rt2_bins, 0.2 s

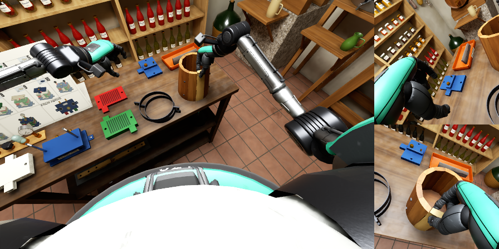R 536 -131 1006, -16 20 -97, 97 22 -12, 1, tips 16 35 125, 17 57 126, 6 45 63, -10 43 56, -22 42 51. L 553 173 1070, 33 -18 -93, -80 46 -38, 40, tips 15 -9 125, 15 -84 126, 6 -44 74, -10 -40 66, -21 -39 59. Base. Head -8 62. Camera 66 -9 1459, 46 -7 -89, -14 -99 0

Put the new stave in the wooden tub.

0 128 128 128 131 117 128 255 128 128 128 128 128 128 128 128 128 128 128 128 128 128 128 128 128 128 128 128 128 149 128 128 128 128 128 128 128 128 128 128 128 128 128 128 128 128 128 128 128 128
